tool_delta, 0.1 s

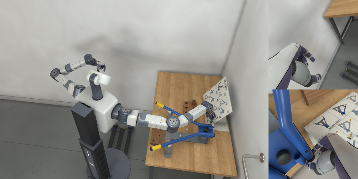R 594 1482 1097, 43 71 -55, 13 56 82, 12, tips 15 27 124, 15 64 125, 7 43 72, -10 40 64, -21 39 58. L -343 1342 1634, 0 100 0, -68 0 -73, 24, tips 15 -19 124, 15 -74 125, 6 -43 74, -10 -40 66, -21 -39 60. Base. Camera 2425, -2 70 72, 100 3 0

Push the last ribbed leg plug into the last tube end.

R497500502500500500488t502520494i504480493m500500497r500500497l501500498 L500500500500500500501t500500500i499500501m500500499r500500500l500500500 B500500500
